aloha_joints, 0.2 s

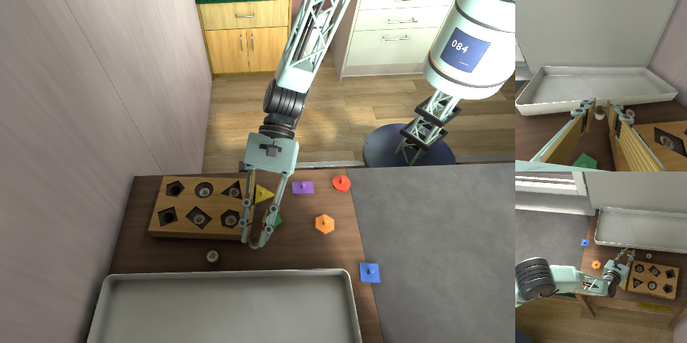R joints 6 68 89 122 44 23, 1097 81 100, 68 52 -52, 61 -80 -1, 29. Torso joints 290. Base. Camera 1230 319 775, -31 -47 -83, -80 60 -4
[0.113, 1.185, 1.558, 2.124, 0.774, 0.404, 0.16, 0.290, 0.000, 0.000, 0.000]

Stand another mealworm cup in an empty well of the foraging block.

[0.134, 1.192, 1.520, 2.207, 0.721, 0.403, 0.15, 0.290, 0.000, 0.000, 0.000]
